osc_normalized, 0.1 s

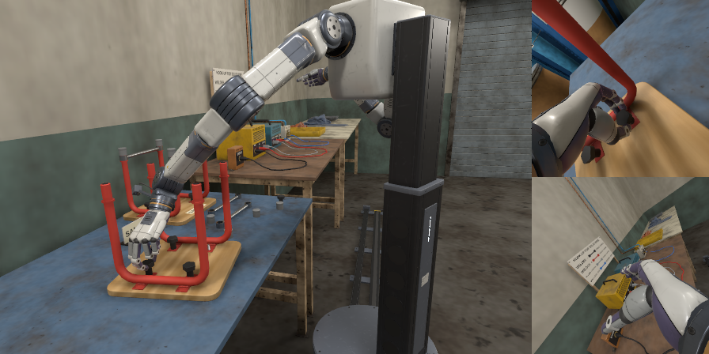R 570 -232 1261, 85 46 -25, 50 -86 11, 96, tips 15 -12 123, 21 106 124, 4 106 125, -13 107 122, -28 104 102. L 250 708 781, 0 1 -100, 47 -88 -1, 25, tips 16 -25 124, 23 -66 125, 6 -65 125, -10 -40 62, -21 -40 56. Base. Camera -559 958 1201, 74 -62 -25, -65 -76 -4

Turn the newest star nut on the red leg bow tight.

[0.000, 0.000, 0.000, 0.000, 0.000, 0.000, -1.00, 0.000, 0.000, 0.000, 0.000, 0.000, 0.000, 0.000, 0.000, 0.000, 0.000, 0.000, 0.000, 0.000, 0.000, 0.000, 0.000, 0.000, 0.000, -0.008, 0.000, -0.331, 0.79, 0.001, -0.008, -0.004, 0.000, 0.000, 0.000, 0.000, 0.008, 0.000, 0.000, 0.000, -0.008, 0.000, 0.000, 0.000, 0.000, 0.000, 0.000]
